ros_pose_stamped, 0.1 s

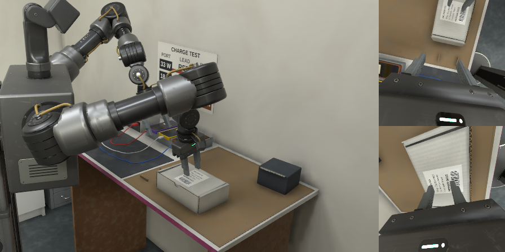R 509 -60 102, 20 9 -98, -90 -37 -22, 40. L 440 122 184, 28 -34 -90, -91 -39 -14, 76. Base. Camera 86 -1129 690, 33 88 -35, 94 -34 5
right_pose: {position: {x: 0.5091, y: -0.0597, z: 0.1019}, orientation: {x: -0.826, y: 0.553, z: -0.060, w: 0.091}}
right_gripper: {position: 0.0403}
left_pose: {position: {x: 0.4402, y: 0.1218, z: 0.1843}, orientation: {x: 0.805, y: -0.548, z: 0.218, w: 0.063}}
left_gripper: {position: 0.0757}
base: {forward: 0.0000, left: 0.0000, turn_left: 0.000}

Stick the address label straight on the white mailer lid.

right_pose: {position: {x: 0.5210, y: -0.0546, z: 0.0928}, orientation: {x: -0.830, y: 0.555, z: -0.025, w: 0.037}}
left_pose: {position: {x: 0.4401, y: 0.1219, z: 0.1844}, orientation: {x: 0.805, y: -0.548, z: 0.219, w: 0.063}}
base: {forward: -0.0001, left: 0.0000, turn_left: 0.000}
